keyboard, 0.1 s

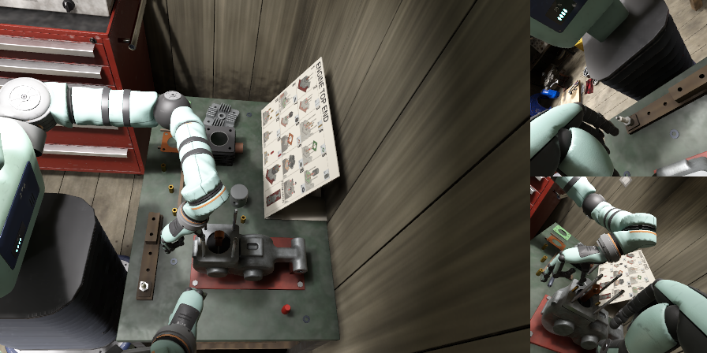R -40 716 147, 7 98 19, 34 -21 92, 8, tips 13 25 105, 13 54 106, 5 36 62. L -78 838 316, 25 97 -2, 89 -23 39, 49, tips 13 3 105, 12 -81 106, 5 -37 62. Base. Camera 1797, 11 85 52, 99 -13 0

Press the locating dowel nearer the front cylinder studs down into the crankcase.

L> x1
